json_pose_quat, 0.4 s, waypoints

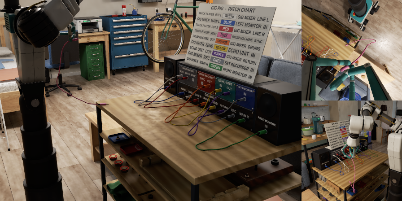R 259 252 308, 30 -12 -95, -3 99 -14, 27, tips 0 -10 174, -37 -22 123, -5 4 172. Base. Camera -212 -1421 569, 45 84 -31, 88 -48 -2
{"arm": {"position": [0.259, 0.252, 0.308], "rotation": [0.151, -0.023, 0.986, -0.065], "gripper": 0.027, "thumb": [0.000, -0.010, 0.174], "index": [-0.037, -0.022, 0.123], "middle": [-0.005, 0.004, 0.172]}, "base": [0.000, 0.000, 0.000]}

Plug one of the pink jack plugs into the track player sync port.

{"arm": {"position": [0.261, 0.250, 0.308], "rotation": [0.151, -0.025, 0.986, -0.065], "gripper": 0.024, "thumb": [0.000, -0.008, 0.173], "index": [-0.038, -0.021, 0.123], "middle": [-0.004, 0.000, 0.171]}}
